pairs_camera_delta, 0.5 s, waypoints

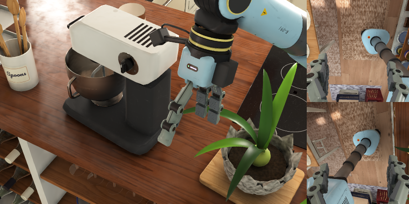R 55 47 640, -18 87 45, 60 -27 75, 104. L -234 439 215, -1 71 70, 47 -62 63, 104. Camera 1852, 1 -71 -70

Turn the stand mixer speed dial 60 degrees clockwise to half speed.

R: position x=-52 y=-50 z=-44 rotation rx=-33.7 ry=-9.6 rz=+0.5 | L: position x=-1 y=+0 z=+1
